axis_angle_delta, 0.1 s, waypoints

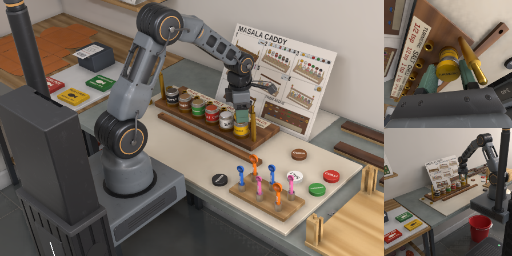R 492 -57 112, 1 0 -100, -71 -70 0, 47. Base. Camera -668 -1101 1096, 56 62 -55, 70 -71 -9

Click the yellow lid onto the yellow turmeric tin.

position: -0.4 0.2 -0.7; gripper: 3.8
base: 0.0 0.0 0.0
